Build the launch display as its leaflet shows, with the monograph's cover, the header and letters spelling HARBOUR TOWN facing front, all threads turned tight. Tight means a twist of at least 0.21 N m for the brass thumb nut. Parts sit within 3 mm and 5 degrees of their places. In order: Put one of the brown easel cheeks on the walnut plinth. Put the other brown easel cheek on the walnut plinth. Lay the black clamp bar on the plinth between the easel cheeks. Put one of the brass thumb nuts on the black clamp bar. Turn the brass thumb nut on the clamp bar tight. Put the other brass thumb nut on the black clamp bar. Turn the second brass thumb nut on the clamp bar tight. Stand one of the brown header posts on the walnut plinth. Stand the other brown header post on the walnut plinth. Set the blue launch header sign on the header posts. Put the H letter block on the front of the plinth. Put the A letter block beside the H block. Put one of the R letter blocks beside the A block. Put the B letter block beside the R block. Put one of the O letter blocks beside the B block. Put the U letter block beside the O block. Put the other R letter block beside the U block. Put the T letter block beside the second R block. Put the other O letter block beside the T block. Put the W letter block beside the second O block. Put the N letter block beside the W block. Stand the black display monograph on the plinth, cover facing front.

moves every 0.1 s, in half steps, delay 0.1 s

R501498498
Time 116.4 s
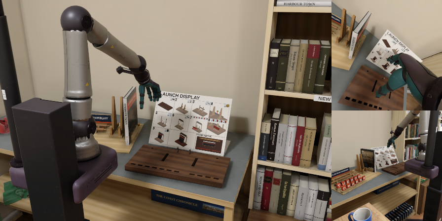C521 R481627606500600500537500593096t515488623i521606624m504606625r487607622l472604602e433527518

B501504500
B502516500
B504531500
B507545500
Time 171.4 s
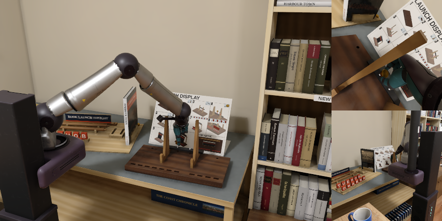C521 R518681613506600501490500599012t516528624i515565625m507545562r490543556l478541551e466570550

hold
hold
R496498500495498493500
R493498501491498487500t501517495
R493500501
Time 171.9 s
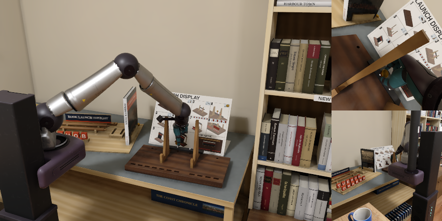C521 R518681613507600500490500599012t516528624i515565625m507545562r490543556l478541551e466570551

R496504500
R498506499
R498508499
R498508499
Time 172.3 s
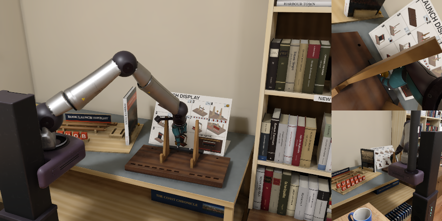C521 R518682613512599497489504599012t515528624i515565625m507545562r490543556l478541551e464569552

R498510499
R498510499
R496510498
R496506498
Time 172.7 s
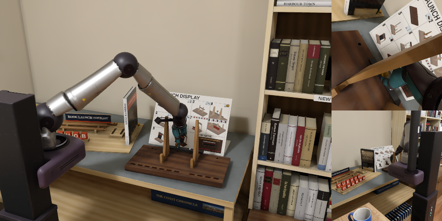C521 R518684613512599497489504599012t515528624i515565625m507545562r490543556l478541551e465570552

hold
hold
R499502497501510507500t500508498i501491497
R501502498503520512500t501500500i500500501
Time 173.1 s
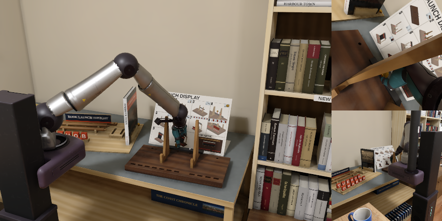C521 R518684613512599497489504599012t515528624i515564625m507545562r490543556l478541551e465571552

R501502498503528517500t500498500i500502500
R502500496505530518500t500496500i500504500
R501498498505530518500t500497500
R504496497505528518500t500499500i500503500m500500501
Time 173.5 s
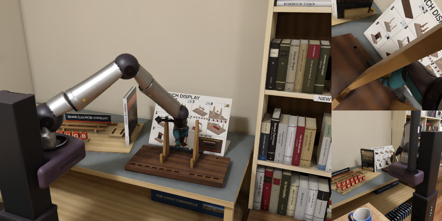C521 R518685613502600498504502600016t515525624i515567625m507545562r490543556l478541551e466571552

R518496495503520512500m500499505r500500503l501498503
R533498496m500498507r500498506l501498505
R535498515m500498508r500499504l500499504
R521500535t500499500m499500506r500498506l500500502
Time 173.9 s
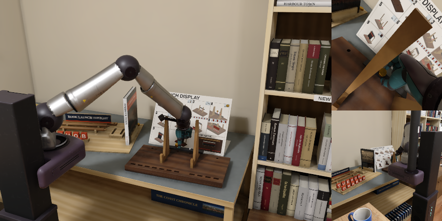C521 R521685613495600500515501599017t515524624i515570626m507543568r490542560l479539555e466573553

R492498534m500500502l500500502
R462498519m500500502
R444496511m500500502r500500502
R437498507t505502501l500500502
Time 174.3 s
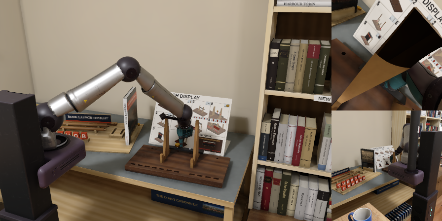C521 R521685617495600500515501599019t508522624i515570626m507543572r490540565l478539557e466575555

R441498474502500501500t511504501e489466477
R455498436t514510501m500501501
R495496436t510511499l501500501
R530498457t501502500
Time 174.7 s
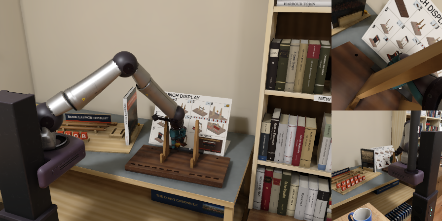C521 R512685612495600500515501599018t517524625i515570626m506543574r490541566l478539559e465569552

R551500478t497499500
R561500483t496498500
R558500519i498493499
R536500559i499489498
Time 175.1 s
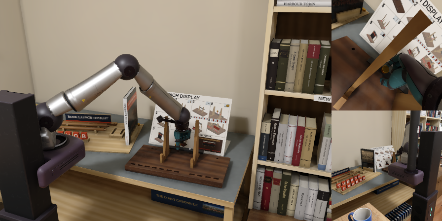C521 R520685609495600500515500599021t516524625i515577626m506544574r490541566l479539559e466571550

R496498569i500494499
R463498544i500499500
R444498520i500501501
R436496509
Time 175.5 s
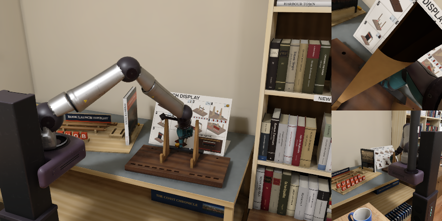C521 R521685617495600500515501599020t509521624i515569625m506544574r490541566l479539559e467575555

R441498474t509505500
R457498437t513510500e495466455
R496498434t508511499
R531498455t501502500
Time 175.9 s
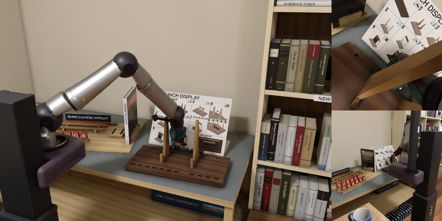C521 R512685612495600500515500599018t517524624i515570626m506544574r490541566l479539559e465569551

R551498478t498499500
R563500484t497498500i499497499
R558500519i499493498
R534500558i500489498
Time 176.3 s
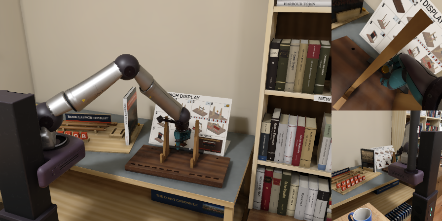C521 R520685609495600500515500599021t516524624i515576626m506544574r490541566l479539559e467571550

R494498568i500495499
R463498544i500499500
R446496521i500501500
R438496510
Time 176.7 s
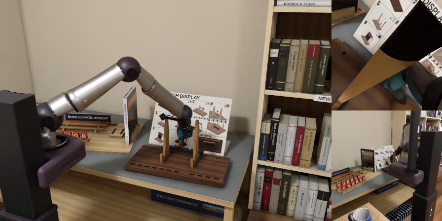C521 R521685617495600500515501599020t509521624i515569625m506544574r490541566l479539559e467575555

R441498474t510505500
R455498436t513510500
R496496434t509511499e503484461
R532498456t501502500
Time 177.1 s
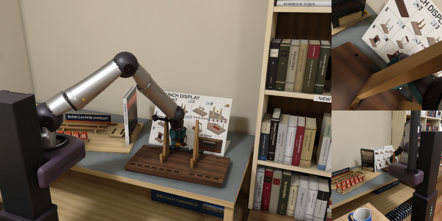C521 R512685612495600500515500599018t517524624i515569625m506544574r490541566l479539559e465569551

R551500478t498499500
R562500486t497498500i499497500
R556500518i499493499
R536498559i500489499
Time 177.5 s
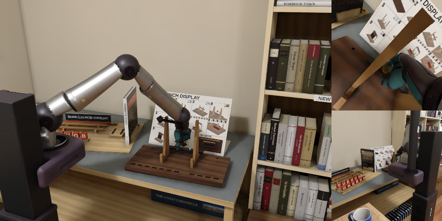C521 R520685609495600500515500599021t516524624i515577626m506544574r490541566l479539559e467572550

R497498567
R463498544i500499500
R444498520i500501500
R436498509
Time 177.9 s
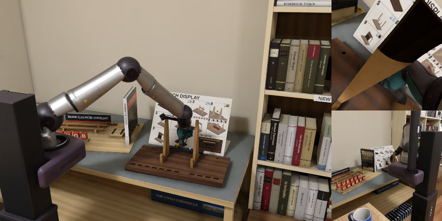C521 R521685617495600500515501599020t509521624i515568625m506544574r490541566l479539559e467575555

R441498474t510505501
R457498437t512511500
R496496434t508511499i500501500e503484461
R531498455t501502500
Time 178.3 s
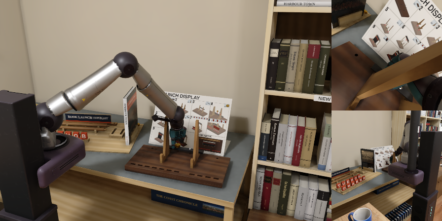C521 R513685612495600500515500599017t517524624i515569625m506544574r490541566l479539559e465570551

R551498478t498499500
R561500478
R550500475i499493499
Rt499499500i499488499
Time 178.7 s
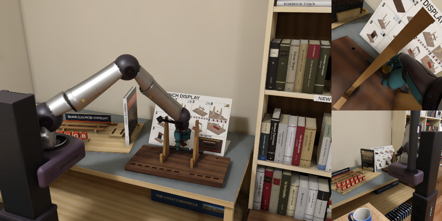C521 R520685608495600500514500599021t516524624i515578626m506544574r490541566l479539559e467572549

R504498491i499490499
Ri499497500
Ri500501500
R498498499i500503500
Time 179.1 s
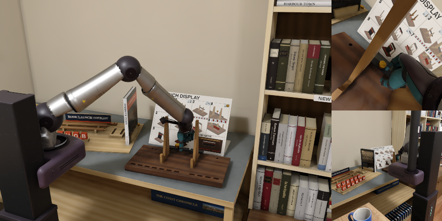C521 R522685606495600500515500599017t515524624i515567625m506544574r490541566l479539559e468573548

hold
hold
R496498500
hold
hold
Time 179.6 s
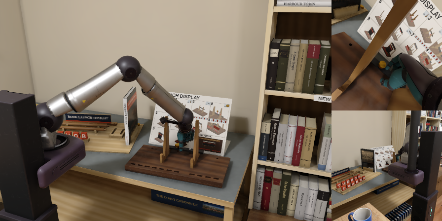C521 R522685606495600500515500599018t515524624i515570625m506544574r490541566l479539559e468573549

hold
hold
R503498544
R506498580
R487498578
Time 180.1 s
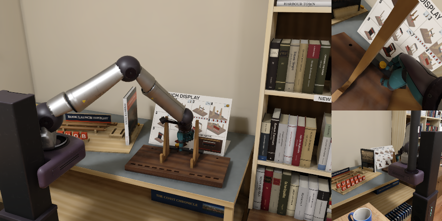C521 R522685608495600500515500599018t515524624i515570625m506544574r490541566l479539559e468573549

R464498543
R445496518
R435496511t504505500
R441498476t510507500
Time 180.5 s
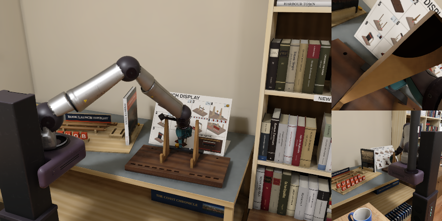C521 R520685617495600500515501599023t507518624i515570625m506544574r490541566l479539559e466574555

R457496437t513513500e495466455
R499496433t507511499
R531498455t500502500
R551500478t498498500
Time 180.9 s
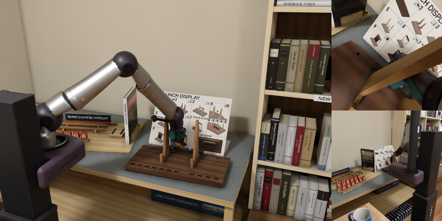C521 R512685610495600500515500599016t518526624i515570625m506544574r490541566l479539559e465569549

R561500485t497497500i499498500
R556500518
R534500558i500490499
R495498566
